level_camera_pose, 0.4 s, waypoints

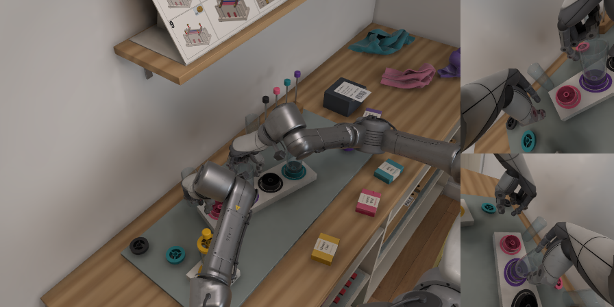R -17 936 894, -4 100 5, -98 -4 20, 33, tips 13 14 134, 16 79 136, 7 49 68, -11 47 60. L -131 949 786, 0 100 0, 56 0 -83, 9, tips 16 -33 134, 17 -68 136, 7 -47 81, -11 -44 71. Base. Camera 1084, -4 69 72, 100 6 0
R496734473496600505402496520033t500500500i500500500m500500500r500500500 L467737447500600500556500417009t500500500i500500500m500500500r500500500 B500500500

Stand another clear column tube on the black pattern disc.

R496726473497600505402496519044t499494500i500511500m500499507r500498506 Li500501500m500501500
